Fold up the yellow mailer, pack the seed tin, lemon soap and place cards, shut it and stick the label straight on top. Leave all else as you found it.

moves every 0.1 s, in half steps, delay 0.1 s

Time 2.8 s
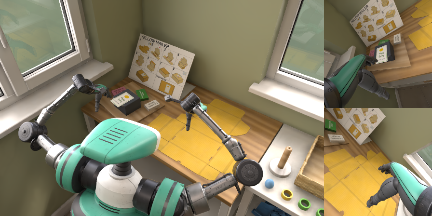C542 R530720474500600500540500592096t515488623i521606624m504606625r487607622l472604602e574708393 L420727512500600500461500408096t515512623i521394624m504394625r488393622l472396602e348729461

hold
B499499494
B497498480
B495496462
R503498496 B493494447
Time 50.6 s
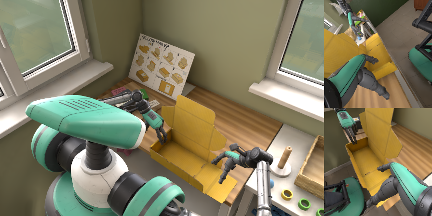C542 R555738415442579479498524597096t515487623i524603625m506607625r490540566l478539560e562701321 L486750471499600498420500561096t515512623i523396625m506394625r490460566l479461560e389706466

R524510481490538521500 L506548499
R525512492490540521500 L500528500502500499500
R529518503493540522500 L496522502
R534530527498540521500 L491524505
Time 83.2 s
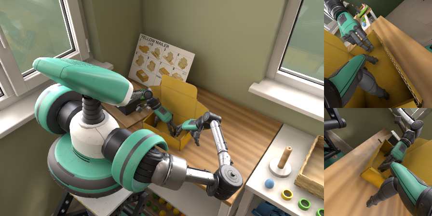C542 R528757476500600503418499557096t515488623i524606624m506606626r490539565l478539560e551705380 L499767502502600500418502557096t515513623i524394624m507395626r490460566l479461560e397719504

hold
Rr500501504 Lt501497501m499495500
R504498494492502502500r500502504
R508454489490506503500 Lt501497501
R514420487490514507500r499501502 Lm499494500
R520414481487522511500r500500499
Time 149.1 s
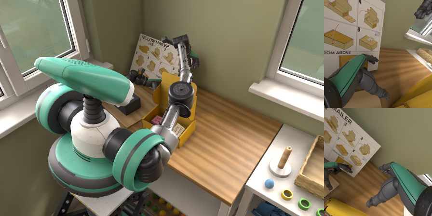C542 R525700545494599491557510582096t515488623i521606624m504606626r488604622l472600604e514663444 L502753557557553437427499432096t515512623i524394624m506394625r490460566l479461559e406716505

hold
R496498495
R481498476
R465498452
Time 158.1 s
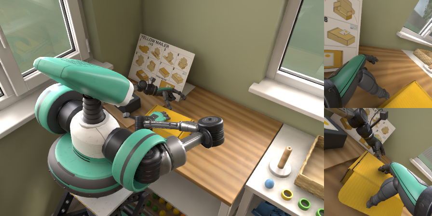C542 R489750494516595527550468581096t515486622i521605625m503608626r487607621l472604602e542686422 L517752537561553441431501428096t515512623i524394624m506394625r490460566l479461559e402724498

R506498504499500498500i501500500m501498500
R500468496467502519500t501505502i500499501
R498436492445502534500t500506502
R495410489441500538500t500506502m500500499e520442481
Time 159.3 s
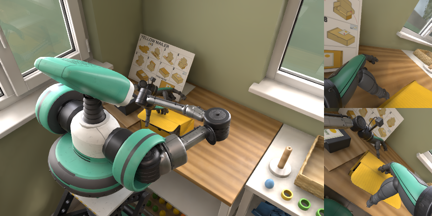C542 R485729487497600495553506585096t515488623i521604625m504606625r487607621l472604602e545673419 L517752537561553441431500428096t515512623i524394624m506394625r490460566l479461559e402725499

hold
R500498500
hold
hold
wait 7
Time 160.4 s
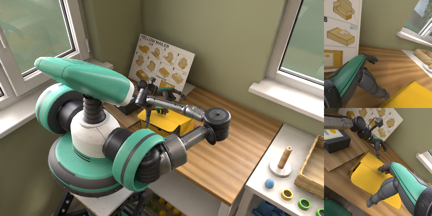C542 R485729487497600496553505585096t515488623i521604625m504606625r487607621l472604602e545673419 L517752537561553441431500428096t515512623i524394624m506394625r490460566l479461559e402725499

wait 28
R504514503505500496500
R506526508512502492500
R506526513513502491500
R507512514515500490500i500502499
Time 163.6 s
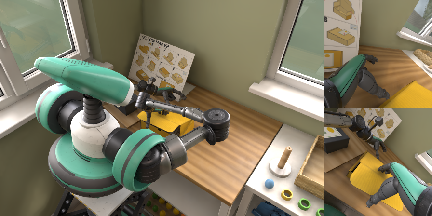C542 R486733488501600501554499584096t515488623i521604625m504606625r487607621l472604602e545674420 L517752537561553441431500428096t515512623i524394624m506394625r490460566l479461559e402725499

R509506513522500487500 L502500499
R510504511531500481500e495498507 L504500498500502500500t500501500
R510508515531500481500e492498511 L504500498
R512510521525500483500t499504502
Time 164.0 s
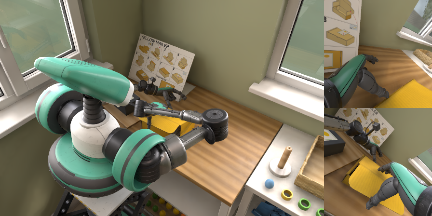C542 R488734491511598518552479583096t516484622i521602625m504606625r487607621l472604602e544675421 L518752537561553441430501429096t515509624i524394624m506394625r490460566l479461559e403724499

R515516522522500487500t499506502 Lt500505498
R517520521522500487500i500501500m500497500r500497500l500498501 Lt500508497
R518518522519502489500t500511504i499500500m500498500r500493500l500495503 Lt500509497
R519514524515502490500i500499500m500498500r500497500l500499501 Lt500512496
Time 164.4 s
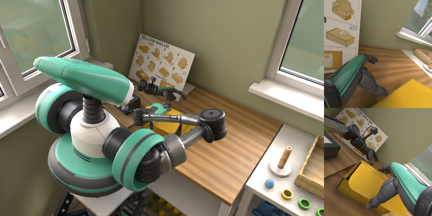C542 R491737496520592532549462578096t515482621i521602625m504605625r488605621l472603603e543677422 L518752537561553441430501429096t515505624i524394624m506394625r490460566l479461559e403724499

R518508527510500493500t500511504i500501500r500496500l500498501 Lt502513496
R516506523t500515503i500499500m500498500l500498501e495496504 Lt501514495
R512508516496500502500t500513503 Lt500512495
R507510510490502507500i500498501r500499500 Lt499509496
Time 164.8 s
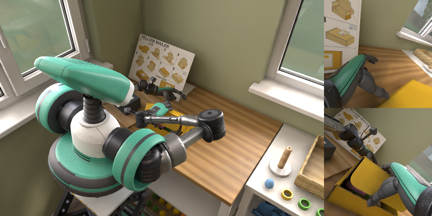C542 R494738501524590537548456576095t514492624i521601626m504603625r488600621l472598606e542678423 L518752537561553441430501429096t514512622i524394624m506394625r490460566l479461559e403724499

R503512505482502513500t501507502r500499500 Lt503507497
R501512502478500515500i500498501r500498500 Lt499505498
R499512498478500513500t501504501i500496501m500499500 Lt504505498
R498512496479500512500r500497501 Lt499505498
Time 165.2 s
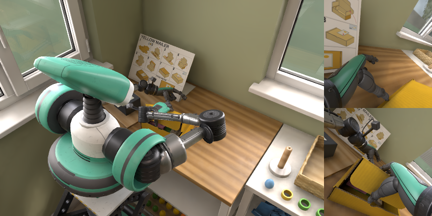C542 R494741501517595526551469580091t515497626i521603625m504603625r488600621l472598606e543678423 L518752537561553441430501429096t514514621i524394624m506394625r490460566l479461559e403724498

R497512495481500511500t499504500 Lt503505498
R496508493483500511500t499503500i501500500r500500501l500501500 Lt501504498
R493506486478500515500t500501500i500501500r500501500e503492496 Lt502504499
R488508479471500519500t501498500m500501500r500501499 Lt503504499
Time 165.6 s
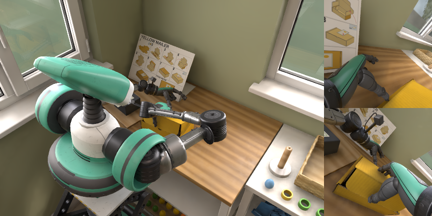C542 R493741500510598516553481583090t515497625i521601626m504603625r488599622l472598606e543678422 L518752537561553441430501429096t514514621i524394624m506394625r490460566l479461559e403724498

R483508475471500519500t501498500i500501500m500502500r500502499 Lt503502499
R480514468473500518500t501499500m500502500r500503499l500502499 L501498502t502500500
R483520470479500512500t500498500m500502500r500503500 L506500513t500497501
R489518481487500509500t500498500l500502499 L505498529t499496502
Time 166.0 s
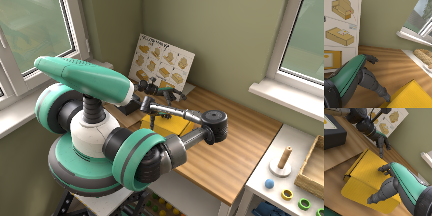C542 R489744493498600497554504584095t516494625i521602626m504608625r488601621l472599605e544677421 L518752537561553441430500429096t517517621i524394624m506394625r490460566l479461559e403724498

R492516488 L470490553t498496502
R495510489m500494502 L429476573
R493488490m500492503 L399466576501500502500
R499464489493496504500m500489503 L393458559503500501500
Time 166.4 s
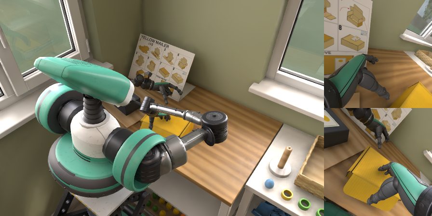C542 R488744492497600495554506584096t515493625i521603625m504614623r487603621l472601604e544678421 L510749548561553441430500429096t515512623i524394624m506394625r490460566l479461559e404721501

R537456489493478504500m500491503e530470456 L392454529504500505500
R579464488492460502500e548468421 L395450496506498508500e389482501
R605472486492448502500e553476398 L402446459512498514500
R607474486494446501500e540482405 L407444434515498517500
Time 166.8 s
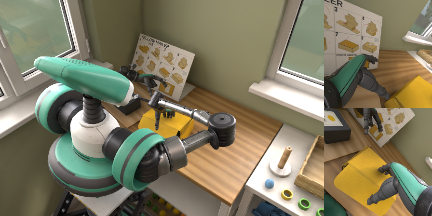C542 R498737489497599489537512592094t515493624i521601626m504602627r488603621l472601604e549673413 L488740553559557444431500427096t515512623i524394624m506394625r490460566l479461559e386718503

R605476486494446501500m500502499 L408446416515500517500
R603476487494446501500m500504498 L414448415515500517500
R604474489494446501500t500499500r500501500 L447466441
R606476488494446501500t500498499i500502499m500503499r500502500l500502499 L481488474503502505500
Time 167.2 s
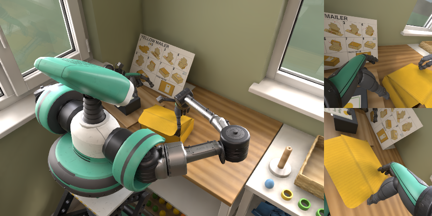C542 R519733486502599483500517599095t515493624i521601626m504605626r488603621l472601604e556671395 L469730539553571453433501426096t515512623i524394624m506394625r490460566l479461559e358707499

R607480487491444500500t500497499i500503499m500501500r500505500l500504498
R599480489493448499500t500497499i500504499r500504500
R564486493496466500500i500505498r500502500
L499498498
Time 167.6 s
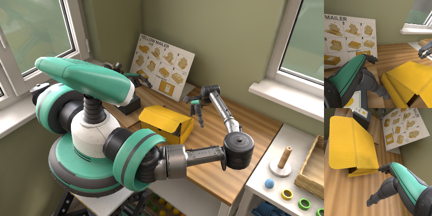C542 R540728484508598480465522591096t516489623i521603625m504606625r487607621l472604602e557672388 L469730538552571452432500426096t515512623i524394624m506394625r490460566l479461559e355703498

hold
Ri500501500
Rt500499500
hold
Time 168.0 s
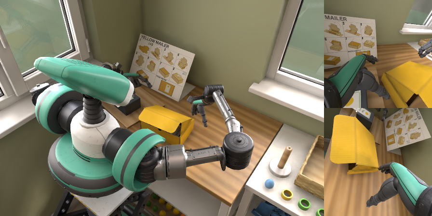C542 R541728484508597479463522590096t515488623i521606624m504606625r487607621l472604602e557672389 L469729537552571452432500426096t515512623i524394624m506394625r490460566l479461559e355703498

hold
R460484509504520500500e499480498 L532522538494498492500
R419470517511542499500e497470504 L565544573486498485500
R396462524513554498500 L587556587481498480500
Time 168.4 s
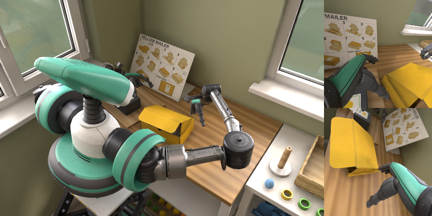C542 R536726484507598481471520593096t515488623i521606624m504606625r487607621l472604602e557671389 L473732542555568451433500426096t515512623i524394624m506394625r490460566l479461559e357706498

R396464524513554498500 L590556578484498481500
R397462522513554500500 L594556552488498484500
R397462522513554500500 L598552523492498488500
R397464522513554500500e471466577 L604548489
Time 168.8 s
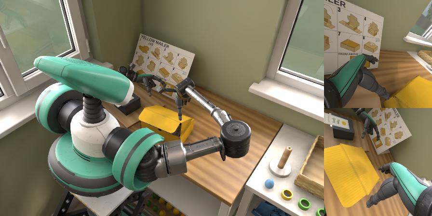C542 R515719490502599489508511599096t515488623i521606624m504606625r487607621l472604602e556665394 L491743554561554443432500427096t515512623i524394624m506394625r490460566l479461559e384718502

R398468519513552500500e460464586 L607542463499498498500
R407484510516548497500e459472580 L606538439
R417506498518540496500e461484570 L595530431
R435544481522526491500 L560516450
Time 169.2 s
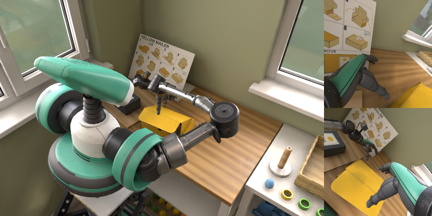C542 R495714493502600499542500591096t515488623i521606624m504606625r487607621l472604602e549658410 L513751546562553442432500427096t515512623i524394624m506394625r490460566l479461559e401722501

R450574467529514486500 L523504480500498500500
R466596463533506481500
R479596470535502481500e476544543 L499500498
R496564495526500485500e482528531 L494500487
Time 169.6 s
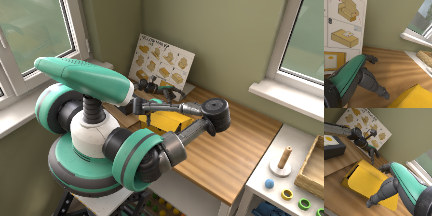C542 R486729488513597520549476584096t515488623i521606624m504606625r487607621l472604602e544662420 L518752541563553443433500426096t515512623i524394624m506394625r490460566l479461559e405723499

R509526518514500493500e493512512 L490498476
R519506529509500496500e497504504 L489500478
R519504529510500493500
R519508529512500492500
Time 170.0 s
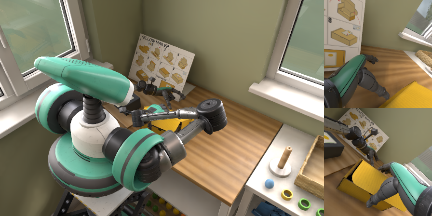C542 R488735492518593531547464581096t516487623i521606624m504606625r487607621l472604602e541666424 L516752538563553443433500426096t515512623i524394624m506394625r490460566l479461559e401725498

R516510528513500494500
R511508517509500496500
Rt499502501
hold
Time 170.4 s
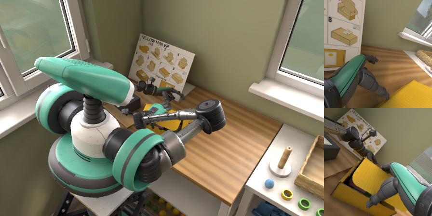C542 R491736496522590537545457578096t515486623i521606624m504606625r487607621l472604602e540668425 L516752538563553443433500426096t515512623i524394624m506394625r490460566l479461559e401725498

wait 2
Lt500502499
Rt499504501i500498501m500497500r500497500l500498501
R504504509502500499500
R513510522505500497500t500506502i500499500m500499500 Lt501502499
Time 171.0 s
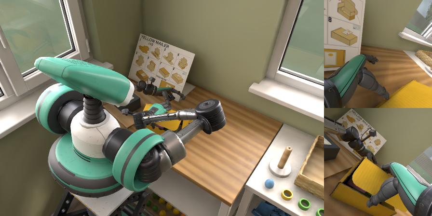C542 R491736496522590537545456578096t515488623i521605624m504606625r487606621l472604603e540668426 L517752538563553443433500426096t515511623i524394624m506394625r490460566l479461559e401725498

R517512530507500496500i500497501m500499500r500496500l500499501e493502508
R515510526505500497500t500514503i500494502m500497501r500494500l500498501e495504504
R512508521500500500500t501529503i500486503m500492501e500502500 Lt501503499
R509510513491500504500t502545499i499478503m500488500l500499500e503500496
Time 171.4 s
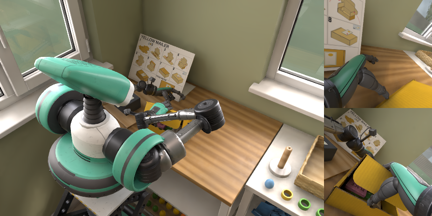C542 R494738501524588541544453576094t515493625i521602626m504603625r488601621l472600605e539669427 L517752538563553443433500426096t515511623i524394624m506394625r490460566l479461559e401725498

R506514508481500511500t502547496i499474503m500488500l500499501e507496492 Lt501504498
R504522503471500519500t501536494i499472502m500485500r500499500l500501500e510498488 Lt501506497
R501526497469500519500t502534487i500465497m500474498r500494500l500487505e510500488
R498516496474500515500t501520489i500470493m500479497r500489500l499500500e505496493
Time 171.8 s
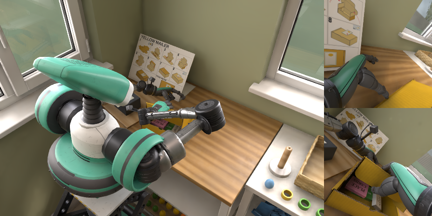C542 R495740503519593532547463580043t516531625i520588628m504591626r488598621l472599605e540668425 L516752538563553443433500426096t515510623i524394624m506394625r490460566l479461559e401725498

R496512491482500509500t500506495i501478494m500489498r500485500l500498501
Rt498492502i501485497m500492500r500483500l500499500 Lt501503499
Rt498486504i500491499m500496501r500487500l500498501 Lt500500501
R497516495490500507500t498489503i500493499m500497501l500497501 Lt499498502
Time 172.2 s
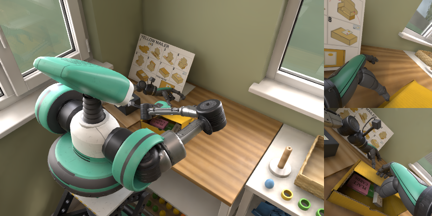C542 R495740503515596524548471583031t516535621i521581625m504582624r488582621l472593608e541667425 L516752538563553443433500426096t516515621i524394624m506394625r490460566l479461559e401725498

Rt499494501i500495500m500498501r500501500l500498501 Lt499497502
Rt499499500r500502500l500499500
Rt500501500i500496500m500499502
Rr500499500l500501500
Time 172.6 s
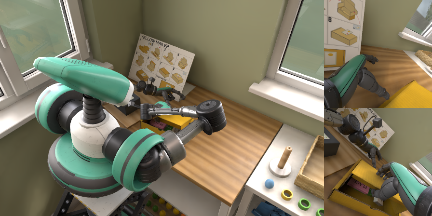C542 R494741502514596523549473583049t514518624i521581626m504583624r488579621l472589609e541668425 L516752538563553443433500426096t515512623i524394624m506394625r490460566l479461559e401725498

Rt500502500i500496500m500498501r500500501
hold
hold
Rr500499499
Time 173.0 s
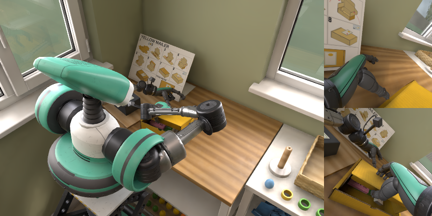C542 R494741502514596523549474583053t514515625i521582626m504584625r487580622l472590609e541668425 L516752538563553443433500426096t515512623i524394624m506394625r490460566l479461559e401725498

Rt500503499
R501506497495498503500t500502500i500498500m500498500
R504502500495496503500t500501500i500499500m500499500r500500501
R505498502t500501500i500501500m500501500r500502501l500501500
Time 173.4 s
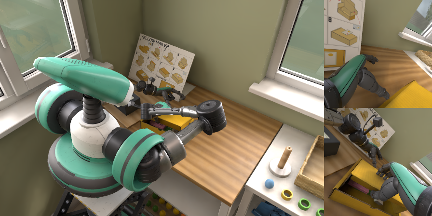C542 R494741502514597522549474583054t515514625i521582626m504584625r488579621l472590609e541668424 L516752538563553443433500426096t515512623i524394624m506394625r490460566l479461559e401725498

R504500500495498504500t499500500i500502500m500502500r500503501l500502499
R501502497493498504500t499500500i500502500m500503500r500503500l500502499
R497504495493500504500t499499500i500503500m500503500r500503500l500503499
R496504493493500504500t500492500i500507500m500508500r500510500l500507497
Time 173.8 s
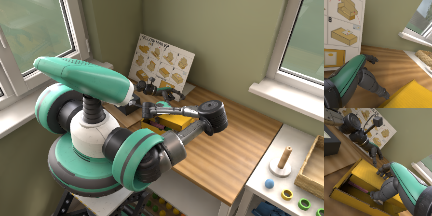C542 R495741502512597520547477585060t515511625i521584625m504586625r487582622l473589609e542667423 L516752538563553443433500426096t515512623i524394624m506394625r490460566l479461559e401725498

R496506491493500504500t500486499i500514500m500514500r500514499l500509496
R496506491493500504500t501480498i500520498m500520499r500518499l499511495
R495504494494500505500t500478495i500517497m500514500r500517499l499510495
R495502494492500506500t500486496m500506500r500510500l499508496
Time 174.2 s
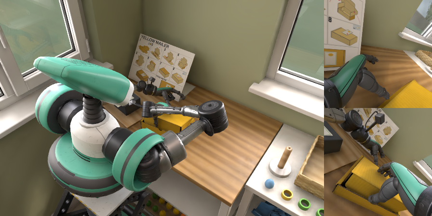C542 R494742500510598515548482586090t515496624i521600625m504601625r487597622l473596606e542667423 L516752538563553443433500426096t515512623i524394624m506394625r490460566l479461559e401725498

R494502492490500507500t500498500i500501500m500500501
R496502491487500506500t500504502i500497501
R496506493486500507500m500498500
R496508493484500508500m500496500
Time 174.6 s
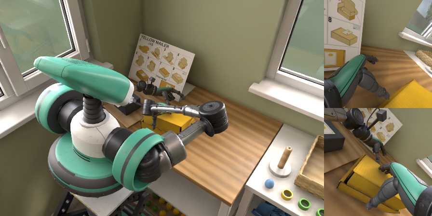C542 R493743499505599509549490587096t515485622i521608623m504610625r487607622l472604603e542667422 L516752538563553443433500426096t515512623i524394624m506394625r490460566l479461559e401725498

R496508491485500510500
R496508491485500510500m500495501e500496500
R496508491488500508500
R494510492491500504500m500494501
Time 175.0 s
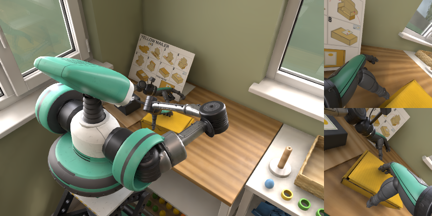C542 R492744497500600499549501587096t515487623i521606624m504609624r487607622l472604602e543667422 L516752538563553443433500426096t515512623i524394624m506394625r490460566l479461559e401725498

R494514492m500492502
R496514493496500502500
R497510495m500494502
R496512493
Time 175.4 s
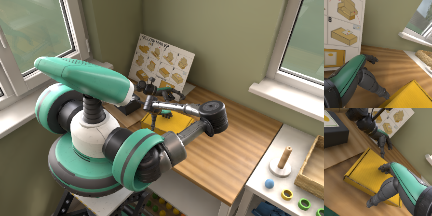C542 R491745496498600496549505587096t515488623i521606624m504607625r487607622l472604602e542668423 L516752538563553443433500426096t515512623i524394624m506394625r490460566l479461559e401725498

hold
Rm501493502
Rm501492502
Rm501491502
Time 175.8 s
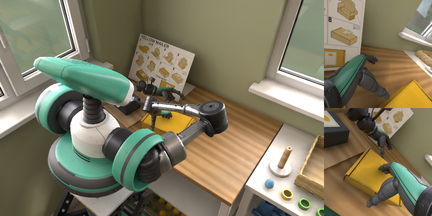C542 R491746495499600497549504587096t515488623i521606624m504609625r487607622l472604602e542668423 L516752538563553443433500426096t515512623i524394624m506394625r490460566l479461559e401725498

hold
hold
Rm501490502
hold
hold
Rm500489502
Rm500489503
hold
Rm500488503
Rm501488502
hold
hold
Rm501488502
hold
Rm500487502
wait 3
R501506493495498503500 L501500502
R516484492493490504500m501488502 L504500513500498500500
R536458491493480504500 L501498529500496500500
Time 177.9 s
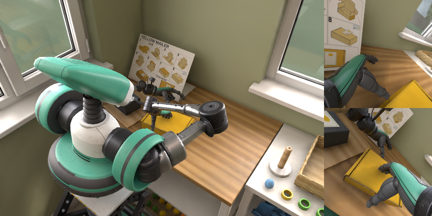C542 R491745495499600496549504587096t515487623i521606624m504605625r487607622l472604602e543668422 L516752538563553443433500426096t515512623i524394624m506394625r490460566l479461559e401725498

R562448490493468504500m501500500 L466488553
R576458487492458502500m500509499e541470420 L424476568
R586470485492452502500m499510498 L395464567
R587474486494452501500 L389460550503500501500e425480515
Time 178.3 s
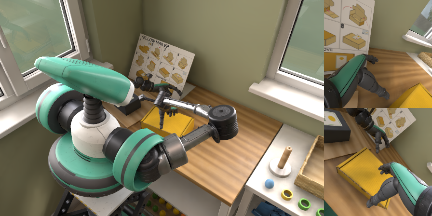C542 R502738493499600490530510595096t515487623i521606624m505599627r487607622l472604602e549663410 L510750547564553444434500425096t515512623i524394624m506394625r490460566l479461559e400723500

R590478485494450501500m499503499 L391454522504500505500
R593478486493450499500 L396450493507500510500
R593478486493450499500m500501500 L403448456511498513500
R592478484493450499500 L409446429512498516500
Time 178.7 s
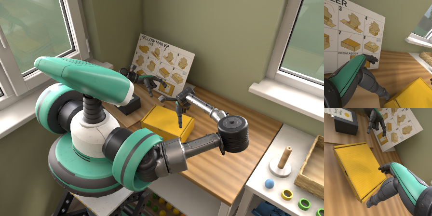C542 R520733490503599485496515599096t515487623i521606624m504606625r487607622l472604602e555662396 L488741553563556446435500424096t515512623i524394624m506394625r490460566l479461559e381718502

R591478482493448499500 L411446410514498520500
R586480485493452499500 L420448410514500520500e376396478
R556488491496468500500 L451468437
L482488473502502504500
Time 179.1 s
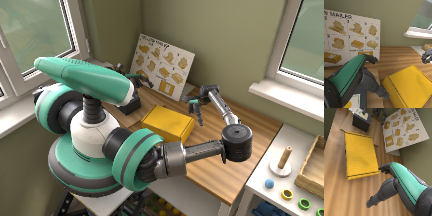C542 R539729486508598482463520591096t515487623i521606624m504606625r487607622l472604602e556665391 L469731539557569455438501422096t515512623i524394624m506394625r490460566l479461559e354703497

hold
hold
hold
Lm500501501
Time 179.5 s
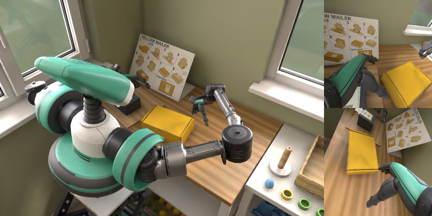C542 R542728486509598481457521588096t515487623i521606624m504606625r487607622l472604602e556666391 L467730536555570455437500422096t515512623i524394624m506394625r490460566l479461559e351699496

Li497500500m499516499
Li494500500m499547486
Li493500500m500557461
Li495501500m501541454
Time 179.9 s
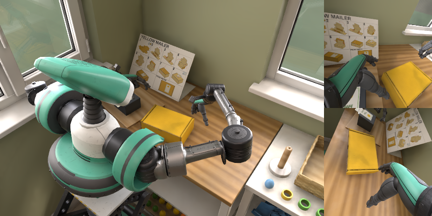C542 R541728486509598481457521588096t515487623i521606624m504606625r487607622l472604602e556666391 L467729536555570455437500422093t515512623i521394624m505415623r490460566l479461559e351699496

Li497501500m501516465
hold
hold
hold
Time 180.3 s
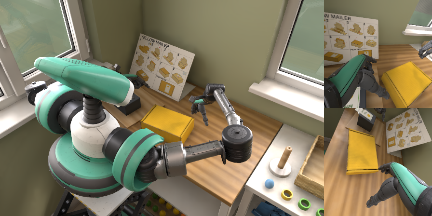C542 R541728486509598481458521588096t515487623i521606624m504606625r487607622l472604602e556666391 L467729536555570455437500422072t515512623i515395624m506456575r490460566l479461559e351699496

L474488502480488501500t500495501i500511501
L448476503461478501500t500489501i500516501
L445476502460478500500t500488501i500515501
L460482500469484500500t500487500i500513500e473416495
